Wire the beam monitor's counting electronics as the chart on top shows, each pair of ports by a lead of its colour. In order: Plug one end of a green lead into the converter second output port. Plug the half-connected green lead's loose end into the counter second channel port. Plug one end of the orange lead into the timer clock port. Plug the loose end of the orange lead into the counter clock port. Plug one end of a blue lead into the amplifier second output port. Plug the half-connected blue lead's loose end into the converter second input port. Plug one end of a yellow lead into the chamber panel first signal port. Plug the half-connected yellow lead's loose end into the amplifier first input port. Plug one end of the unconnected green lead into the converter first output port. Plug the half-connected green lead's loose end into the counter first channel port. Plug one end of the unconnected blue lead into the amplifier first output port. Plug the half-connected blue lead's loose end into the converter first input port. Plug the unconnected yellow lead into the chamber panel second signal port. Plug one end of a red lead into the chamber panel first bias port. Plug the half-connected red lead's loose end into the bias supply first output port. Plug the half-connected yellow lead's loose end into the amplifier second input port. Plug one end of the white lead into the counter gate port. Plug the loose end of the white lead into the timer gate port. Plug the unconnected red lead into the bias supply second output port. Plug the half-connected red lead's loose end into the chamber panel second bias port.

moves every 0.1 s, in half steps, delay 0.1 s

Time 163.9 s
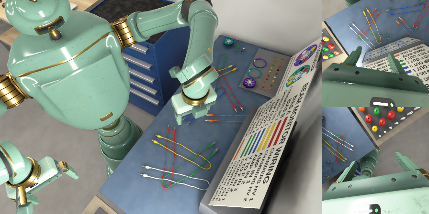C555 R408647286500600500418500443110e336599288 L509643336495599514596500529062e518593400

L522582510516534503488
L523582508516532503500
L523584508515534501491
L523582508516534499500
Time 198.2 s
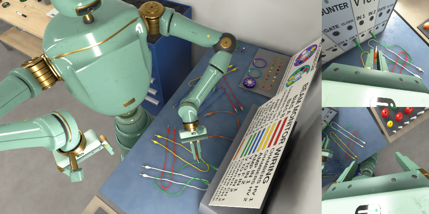C555 R433647303500600500418500443110e361599306 L514716327519566428403500475011e543641409

L477482441498460499500e447522429
L478482443499462497500
L476482442498462499500
L476482442500460500500
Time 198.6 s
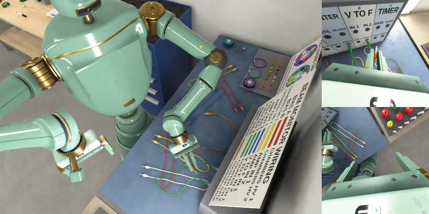C555 R433647303500600500418500443110e361599306 L510712314539566436415500448011e531645394

L478482443500460500500
L481486442498462499500
L487492443498464499500
L505506452498470499500
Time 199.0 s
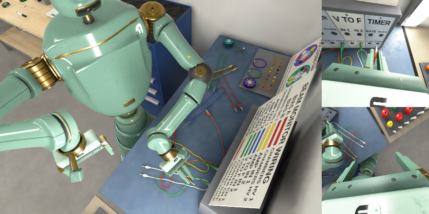C555 R433647303500600500418500443110e360599306 L506710302556566450433501425011e513649381

L520520463498478499500
L519518478498488499500
L513510491
hold
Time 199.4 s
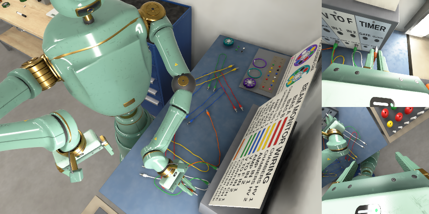C555 R433647303500600500418500443110e360599306 L508713295563566459445501417011e503651378

hold
L500500500
hold
hold
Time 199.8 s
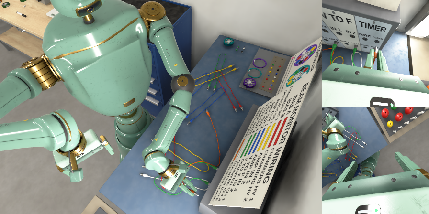C555 R433647303500600500418500443110e360599306 L509714295563566458444500417011e503651378

hold
hold
L512502493500498500500
L522504486
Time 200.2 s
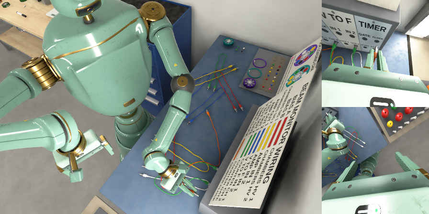C555 R433647303500600500418500443110e360599306 L509714295563566459445500417011e503651378

L519502487
L513500491
L512498493
L513498491
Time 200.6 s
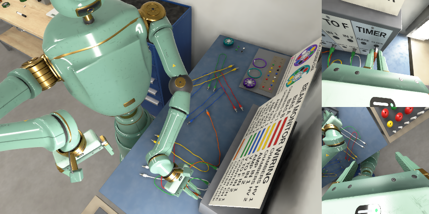C555 R433647303500600500418500443110e360599306 L513715292563566459445501416011e501651377

L516498490
L519498489498500499500
L519498489
hold
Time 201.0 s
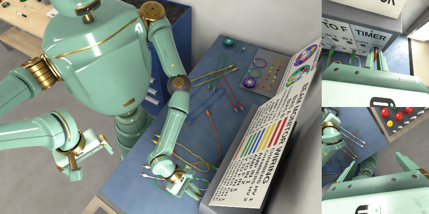C555 R432647304500600500418500443110e360599306 L514715291562567460445500416011e500651377

L512498493
hold
hold
hold
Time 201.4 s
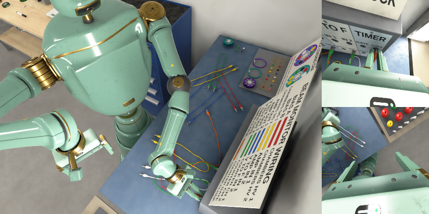C555 R432647304500600500418500443110e360599306 L515715291562567460446500416011e500651377

L506498496
L502498501496500498517
L500498500
hold
hold
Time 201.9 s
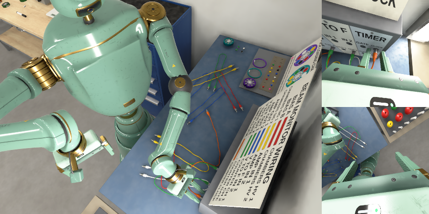C555 R433647303500600500418500443110e361599306 L515714291563566459446499416028e501651377

L496496505
L485484513500494500500
L473468525500486500500e503486495
L473466543500476500500e503488495
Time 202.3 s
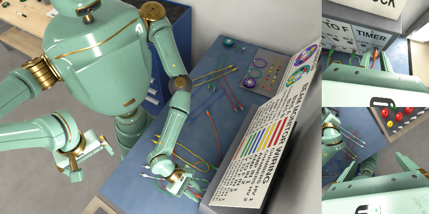C555 R433647303500600500418500443110e360599306 L512712293564566461448499414028e502650377

L481476560502466501500
L499494568501460503500
L513508570501460503500
L520514571502460501500
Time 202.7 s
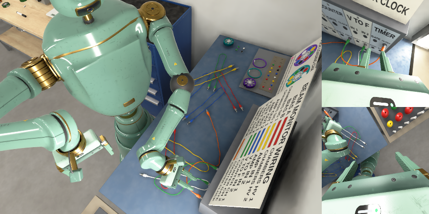C555 R433647303500600500418500443110e360599306 L510708305571567477470499405028e504651379

L521516572502460501500
L521516572502458501500
L522516570501458503500e516514514
L522518570501460503500e519512516
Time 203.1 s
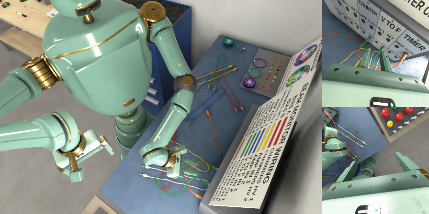C555 R433647303500600500418500443110e360599306 L514712320573568499499499400028e508656382

L522518570500460500500e520512518
L521516572500458500500
L521516572501458503500e527494513
L522516570501460503500e532476506
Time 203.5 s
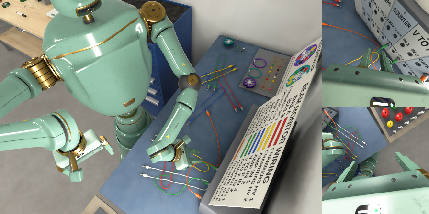C555 R433647303500600500418500443110e360599306 L519715335570569519528499404028e513657386

L522516570499460502504e534466503
L521516567499460502500
L522514570501458503497
L520514571501458503500
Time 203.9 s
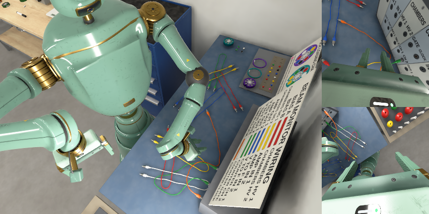C555 R433647303500600500418500443110e360599306 L523719349561570538554499416030e520652388

L521514569499460502500
L521516567499460502500
L520516567499458502500
L518516566499460502500
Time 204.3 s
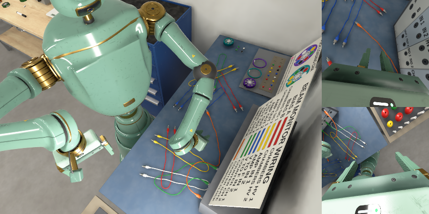C555 R433647303500600500418500443110e360599306 L528722364546571553576499435029e528651394

L520516567499460502505
L520516567499460502500
L518514566499462502497
L518514566497462501500
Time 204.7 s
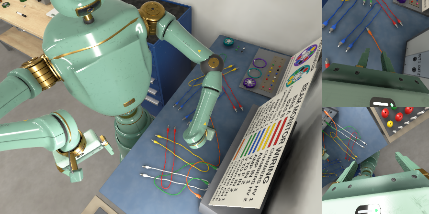C555 R433647303500600500418500443110e360599306 L531726378528572564592500461034e536650404

L519516564497462501500
L519518564499460502500
L516524560500462500500
L511538552498470499500
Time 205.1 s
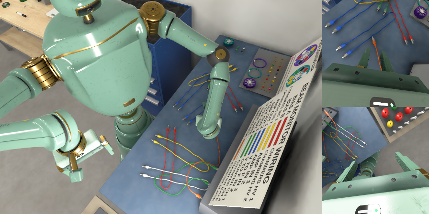C555 R433647303500600500418500443110e360599306 L535729392508573568599500489031e543651415

L506546538498478499504
L502532523500488500500
L500514509500494500497
L499504502
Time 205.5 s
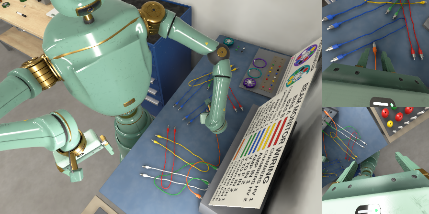C555 R433647303500600500418500443110e360599306 L536737399498573568600499503035e543655419

hold
hold
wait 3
L499500502
L499502506499502502500
